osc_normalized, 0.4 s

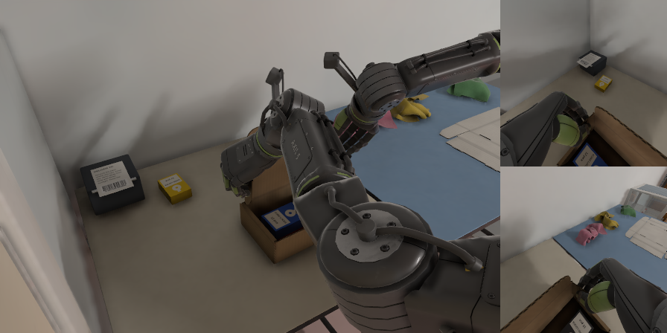R 631 -137 161, 45 22 -87, 13 -97 -18, 0, tips 17 41 123, 22 55 125, 4 55 124, -12 58 121, -27 54 110. L 693 59 159, 21 -44 -87, -69 -70 18, 0, tips 17 -43 122, 21 -57 124, 4 -56 124, -12 -59 121, -28 -55 109. Base. Camera 273 494 616, 56 -59 -59, -74 -67 -3

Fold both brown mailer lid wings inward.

[-0.042, 0.087, -0.037, -0.049, -0.181, -0.050, 1.00, 0.000, 0.000, 0.000, 0.000, 0.000, 0.000, -0.001, 0.010, 0.003, 0.000, 0.000, 0.000, 0.000, 0.000, 0.000, -0.084, -0.037, -0.036, -0.072, -0.175, 0.049, 1.00, 0.000, 0.000, 0.000, -0.004, 0.002, -0.002, 0.000, 0.000, 0.000, 0.000, 0.000, 0.000, 0.000, 0.000, 0.000, 0.000, 0.000, 0.000]
